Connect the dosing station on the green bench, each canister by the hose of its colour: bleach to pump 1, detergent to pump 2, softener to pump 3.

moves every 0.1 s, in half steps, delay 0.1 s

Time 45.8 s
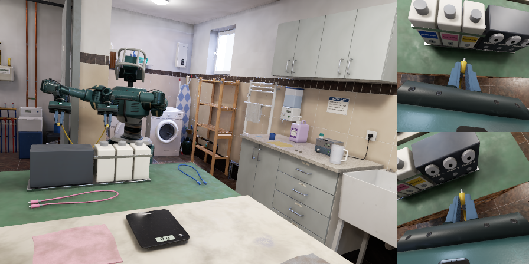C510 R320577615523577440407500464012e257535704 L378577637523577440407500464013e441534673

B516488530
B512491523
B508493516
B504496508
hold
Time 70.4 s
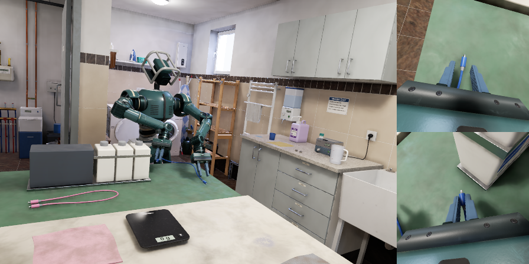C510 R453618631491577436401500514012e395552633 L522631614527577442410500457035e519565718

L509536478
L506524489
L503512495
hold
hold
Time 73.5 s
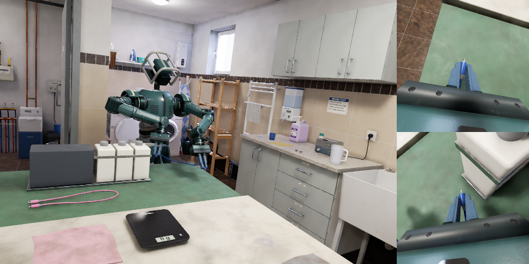C510 R450606625501576435400500499012e383544633 L520614619531577443412499452013e524555720

R484436471500476500500 L478420547501490498500e531450523
R485436469500478500500 L479422548502490501500e523448521
R486436470500478500500 L478420545502490501500
R485438472500476500500 L478422547502490501500
R485438472500476500500 L478422545500490500500
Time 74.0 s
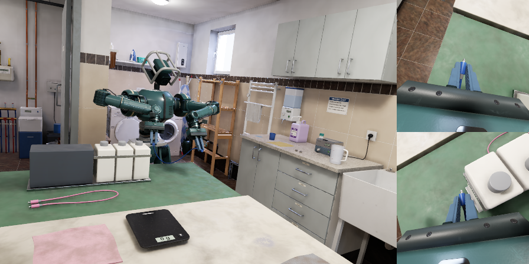C510 R446589618515576437403500477012e365538636 L513592631536576446417500444013e531542726

R485440472500480500500 L481426544500492500500
R488448476499482502500 L484434539503492499500
R491462482499486502500 L488452527503494499500
R495476488500490500500 L492470516502496501500
R498488495 L496486507
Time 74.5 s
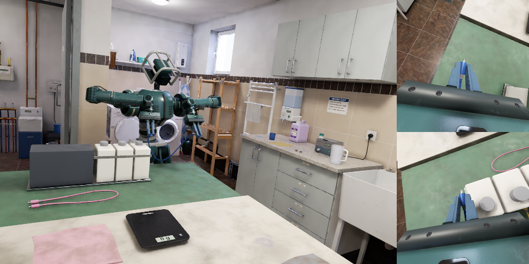C510 R444577612524576440407499463012e356536640 L509578640539577449420500439013e532534729

hold
hold
hold
B500499499
B498496496
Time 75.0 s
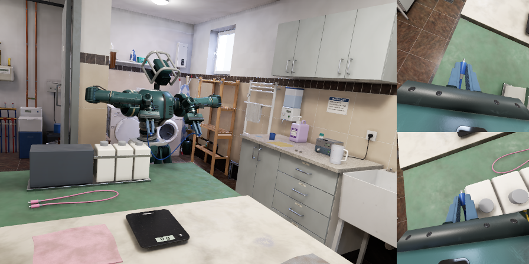C510 R443576612525576440408500462012e355536640 L509577640539577449421500439013e532533729

B495491490
B492485483
B490479476
B487474471
B485470467
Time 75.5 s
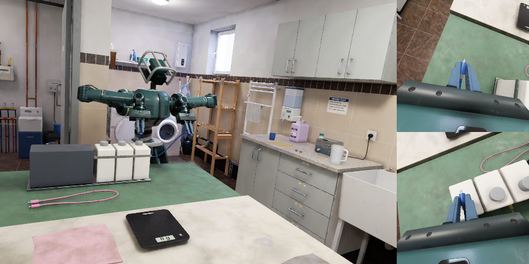C510 R427576610521576439406500467012e343536642 L494577634536577447417500444013e524533723

B484468465
B483466462
B482465461
B481465460
B482466461
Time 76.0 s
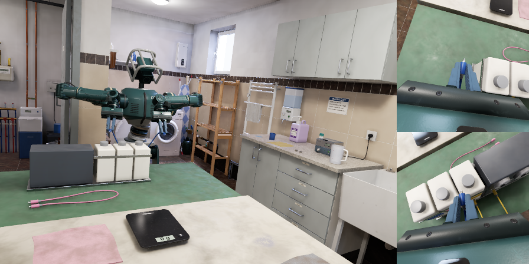C510 R382577608511576436402500482012e301536654 L452577621527577442410500457013e493533703

B484468464
L502500501 B485472468
B487475472
B490480477
B493485483
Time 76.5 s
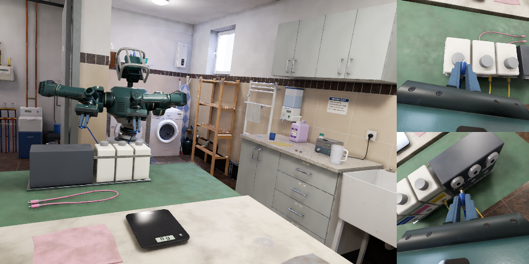C510 R350576611505576435400500493012e278536664 L422577617521577440406500467013e474533694

B495490489
R503500499
hold
hold
hold
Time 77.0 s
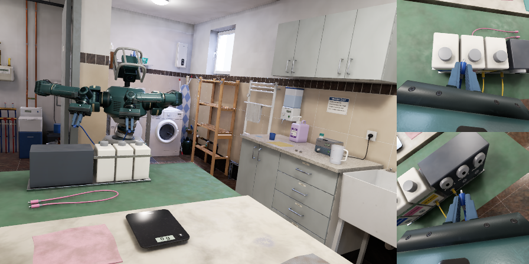C510 R343576612503576435400500496012e270536668 L415577616519577439405500470013e466533692

hold
hold
hold
hold
hold
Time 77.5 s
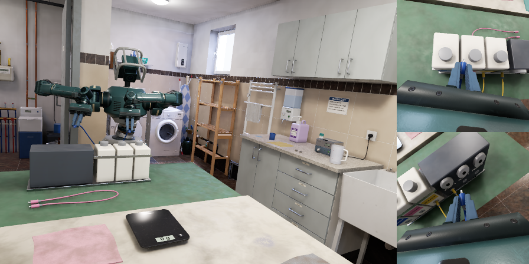C510 R343577612503576435400500496012e270536668 L415577616519577439405500470013e467533692

R500502500 L500502500
R498510495500496500500 L502510505500498500500
R495522488500492500500 L502522513
R490540477500486500500 L503538520500494500500
R488558467500480500500 L504554527500492500500
R487570461500474500500 L505568534500490500500
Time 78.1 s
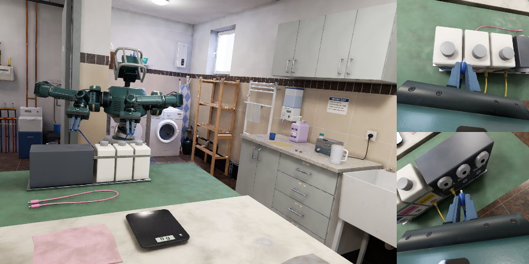C510 R342583608507576436401500488012e268539669 L415583619521577439406500467013e467535692

R484578458500472500500 L507576538502488501500
R482580457501472498500 L506576540502488501500
R482578457501472498500 L505576537500490500500
R486578459500474500500e506514494 L507574533501490498500e497530496
R489576460500478500500 L509572525501490498500
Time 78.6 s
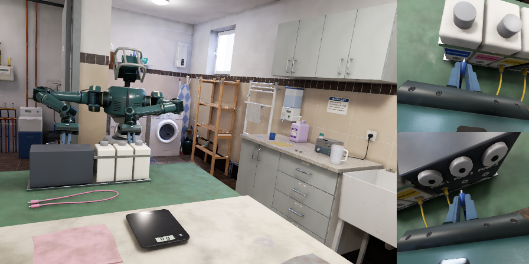C510 R337606595525577441408500462012e265547671 L417605630528577442410500457013e469546691

R498570465500484500500 L510570512502494501500
R502566470500490500500 L511566497502496501500
R510560473500494500500 L512560486500498500500
R511552479 L509552482
R508536484 L507536486
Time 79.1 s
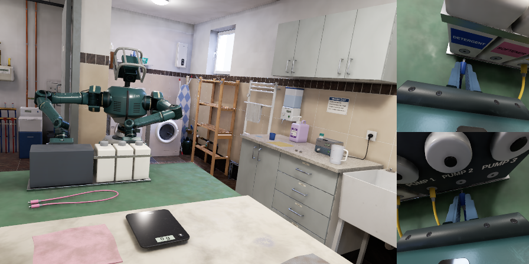C510 R338622587530577443411500453012e270551666 L420621629530577444412500453013e468554691

R505522491 L506522489
R504510497 L503510495
hold
R500500500
hold
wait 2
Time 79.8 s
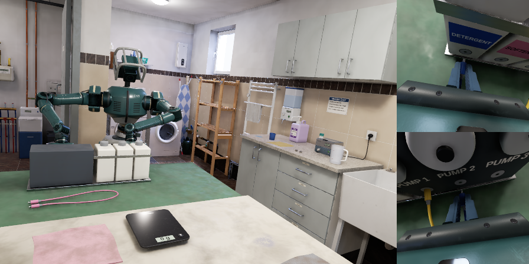C510 R339626585530577443411500454012e273554664 L421625627530577443411500454013e467558691

hold
hold
L502500501
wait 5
R501494494 L501498494
R502490488500498500500 L504498488502500501500
R505492487 L505500487
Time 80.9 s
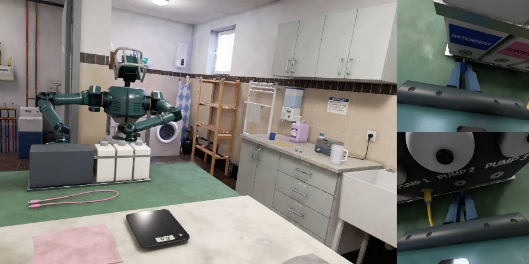C510 R339625584530577443412500453012e274553664 L421625626530577444412500453013e467557691

R507498488e512492490 L507500488
R506500489 L506500489
R505500491 L505500491
R503502495 L503502495
R503500495 L503500495
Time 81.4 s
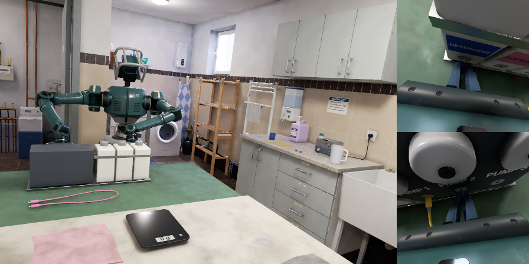C510 R340625581530576443412500453012e276552662 L423625624530577444412500453013e467557691

R502500496
R503500495 L503500495
R505500491 L505500491
R507500488 L507500488
R506500489500500500500 L507500488
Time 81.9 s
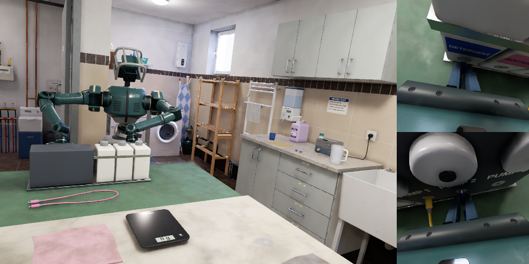C510 R341625581530577444412500453012e277552661 L423625623529578445411500453013e467557691

hold
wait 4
L507500488
R505500491 L508498484
R506500489 L510498481
R507500488 L513498475
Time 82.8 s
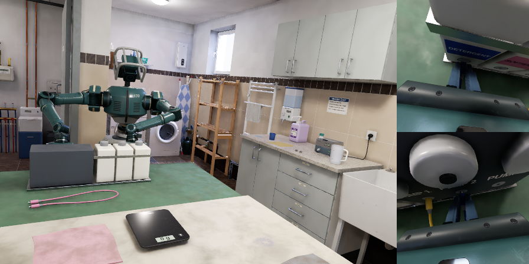C510 R341625581530577444412500453012e277552661 L423625622529578445411500454013e467557691

R507500486 L514498473
R507500486 L514498473494500499500
R509500482
R511500479
R512500477 L508498484
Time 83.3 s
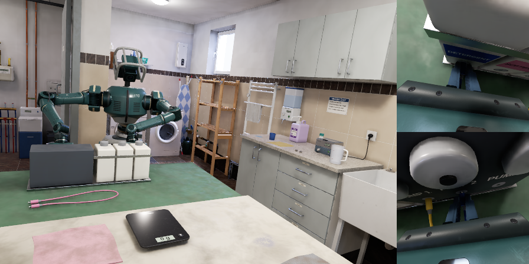C510 R341625580530578444412500453012e278552660 L424625621529579445411500454013e467558691

R513500475 L505498491
L503498495
R508498481 Le497490496
R504498488e500500500 L500498496
R502498496
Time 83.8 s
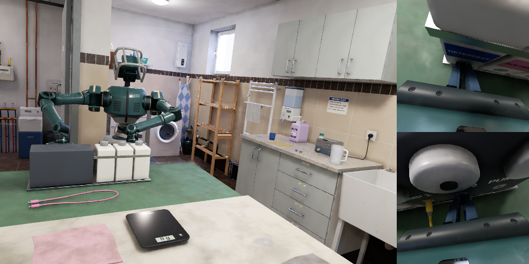C510 R342625579529578445412500453012e279553660 L424625621529578444411500454013e467557690

R501498498 L500498500
R500500500
R499498502 L500498500
hold
hold
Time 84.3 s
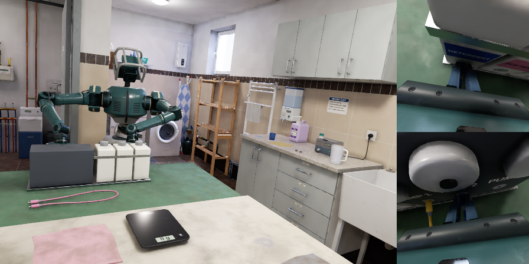C510 R342625579530577444412500453012e278553660 L424625621529577444412500453013e467556690

R499498502500500500522 L500498500500500500521
hold
L499500502
hold
R500502500
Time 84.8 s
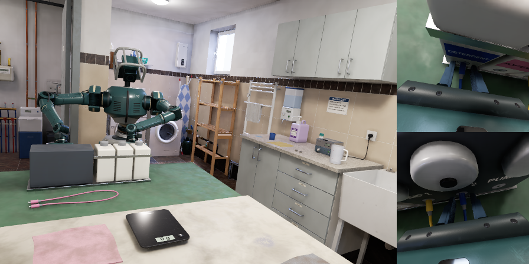C510 R341625580530577444412500453034e278552660 L424625621529577444411500453034e467556690

hold
R498494504 L498494504
R495482509 L494482511
R484462517502502501500 L497462519
R468444526504508502500 L504442531500498500500
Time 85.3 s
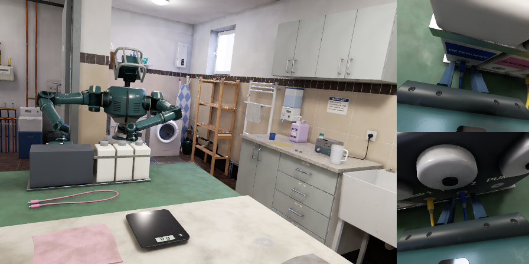C510 R340622581530577444412500453034e276552661 L423623623529577444411500454034e468555690

R446438530507516504500 L521428538500494500500
R423442530511526506500 L543424543501490498500
R405450529517534507500 L563426543501488498500
R393456527521540507500e465478540 L577430543500488500500
R389458525522542505500 L583430544500488500500
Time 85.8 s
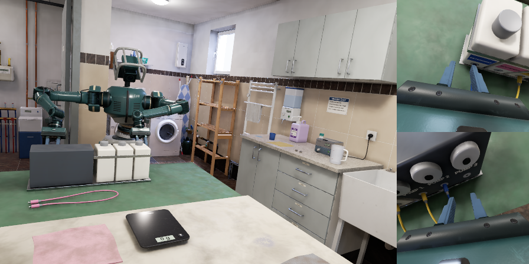C510 R318606590512585448403500477034e263545674 L435601635534577446415500447034e482543700

R389460525523544503500 L583430544500486500500
R388460527524544501500 L584430542501486498500e551464566
R388458529524544501500 L584430542499486497500e549464571
R389458530523544499500 L580432542498486499500e545470573
R392458529522544496500 L574438539500488500500
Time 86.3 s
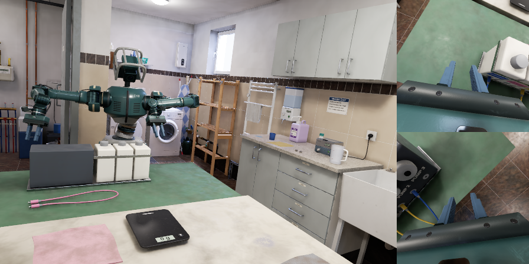C510 R292596596496593464401500513034e258544681 L456584646540576449422500438034e494536715

R392458529522544496500 L563450531501490498500
R392458529522544493500 L543466521501492498500
R395458528521542491500 L524480510
R395456528521542491500
R402458527519542490500 L502498501
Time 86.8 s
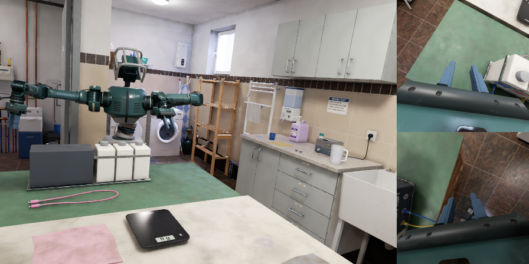C510 R260584605494599488416501554034e255543685 L468574652543577452426500433034e501532728

R410460525516540491500
R425468522514532491500
R450478514510522494500
R471488507506512497500
R487494502
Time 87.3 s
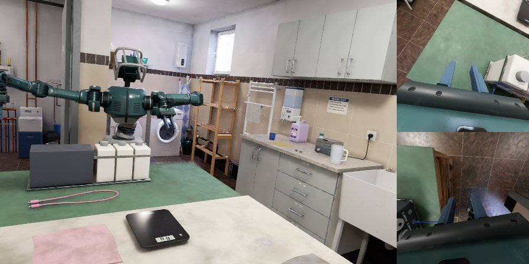C510 R243576610501600500432500573034e258540681 L468574652543577452426500432034e501532728

hold
R501500498499500502500
hold
R500500500
B501500502
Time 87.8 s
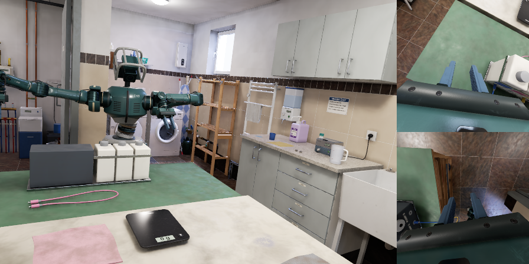C510 R243576610500600500432500573034e258540681 L468574652543577453426500432034e501532728

B502500509
B504501520
B506501531
B508501541
B509501550
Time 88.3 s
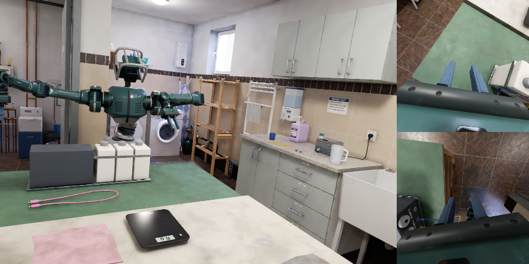C510 R254576600500600500427500568034e263540674 L475574657547576456431500428034e502532734

B511501557
B512501564
B513502570
B514502575
B515502578
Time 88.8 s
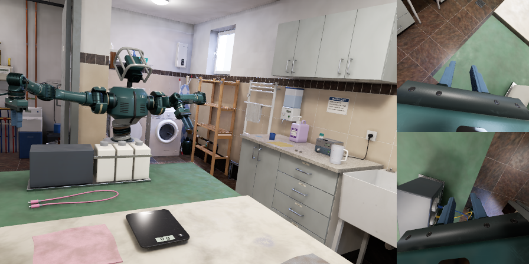C510 R302576567500600500412500547034e293540639 L501574681557576469453500412034e506532764

B515502579
B515502580
B515502578
B515502576
B514502572
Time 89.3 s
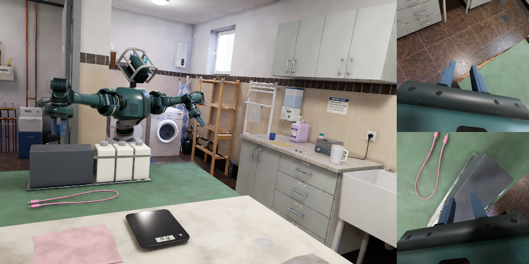C510 R358576549500600500402500522034e326540618 L519574711563577486478500403034e503532790

B512502567
B511502559
B510501551
B508501543
B506501534
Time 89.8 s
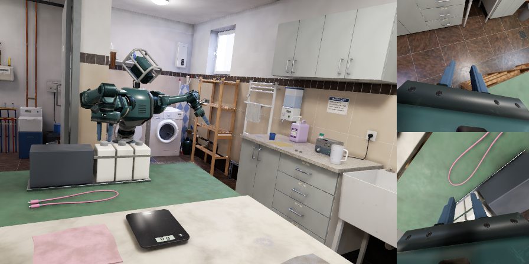C510 R411576545500600500400500497034e368540604 L528574742564577501502500400034e492532817

B504500524
B503500513
hold
hold
hold
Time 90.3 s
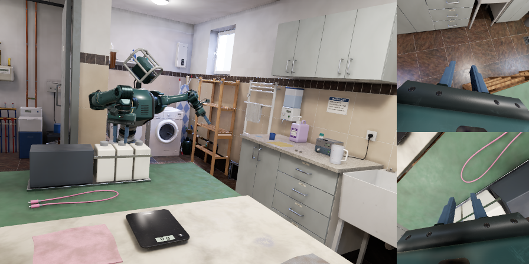C510 R421576546500600500400500493034e375540602 L529574748564577504506500400034e490532821

hold
hold
R500512500
R498528499
R496552500
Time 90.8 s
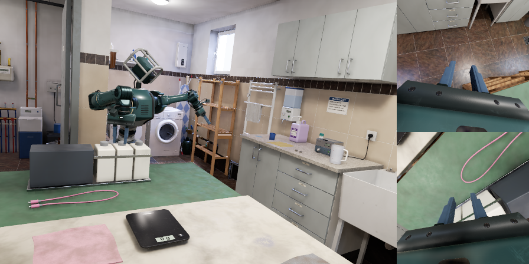C510 R421579546500600500400500493034e374541602 L529574748564577504507500400034e490532821

R496574500
R495588497
R495594497
R494598499
R496598500
